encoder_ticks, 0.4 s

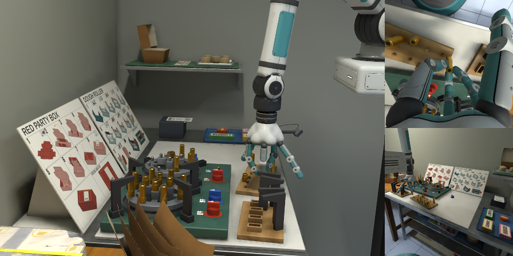R joints -27 45 126 0 9 -20, 399 175 90, 0 0 -100, 67 74 0, 11, tips 0 -13 147, 104 -34 136, 8 12 147, -8 11 146, -104 -34 137. Torso joints 828. Base. Camera 497 1464 525, 9 -97 -24, -100 -9 2
1739,2562,3481,2044,2147,1817,11,0,-13,147,104,-34,136,8,12,147,-8,11,146,-104,-34,137,828,0,0,2048

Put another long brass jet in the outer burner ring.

1789,2508,3398,2047,2285,1764,0,0,-3,141,98,-32,141,3,4,142,-3,5,142,-94,-30,143,828,0,0,2048
